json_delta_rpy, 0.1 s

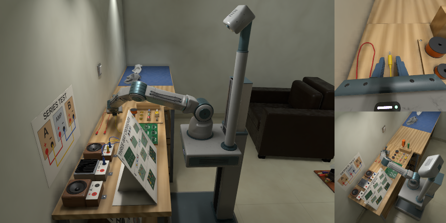R 640 -393 37, 8 -78 -62, -99 -11 2, 28. Base. Camera 319 1203 779, -4 -91 -42, -100 4 1

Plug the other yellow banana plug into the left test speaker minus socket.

{"arm": {"position": {"x": 0.0, "y": -1.2, "z": -2.5}, "rotation": {"roll": 0.0, "pitch": 0.0, "yaw": -0.4}}}
